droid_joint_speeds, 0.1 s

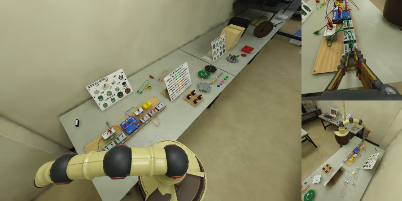R joints -50 72 22 46 -28 87 -21, 484 346 78, -6 -80 -60, -100 8 -1, 15. Torso joints 353. Base. Camera 29 147 1076, 44 -42 -79, -69 -72 1

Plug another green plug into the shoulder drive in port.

[0.00, -0.06, 0.02, 0.04, 0.00, 0.00, 0.00, 1.00, 0.000, 0.000, 0.000, 0.00]
